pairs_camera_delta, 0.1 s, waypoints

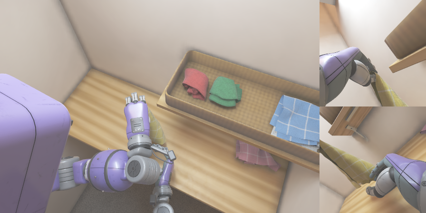R -33 164 874, -63 -58 52, 76 -59 27, 25, tips 15 27 124, 21 68 125, 4 67 125, -13 69 121. L -60 -12 741, -10 -40 91, 13 90 41, 0, tips 15 -43 123, 21 -56 125, 4 -55 124, -13 -51 122. Base. Camera 1748, -5 -49 -87

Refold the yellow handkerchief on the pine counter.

R: position x=-11 y=-3 z=+4 rotation rx=+1.1 ry=-0.2 rz=+2.0 grip=+1 thumb thumb_x=+0 thumb_y=-1 thumb_z=+1 index index_x=+0 index_y=+1 index_z=+0 middle middle_x=+1 middle_y=+0 middle_z=+0 ring ring_x=+0 ring_y=+0 ring_z=+0 | L: position x=+2 y=+2 z=-2 rotation rx=+0.3 ry=+0.1 rz=+0.0 thumb thumb_x=+1 thumb_y=-10 thumb_z=-4 index index_x=-1 index_y=+9 index_z=-3 middle middle_x=+0 middle_y=+2 middle_z=-1 ring ring_x=+0 ring_y=+0 ring_z=+0 | base forward=+0 left=+0 turn_left=+0.0
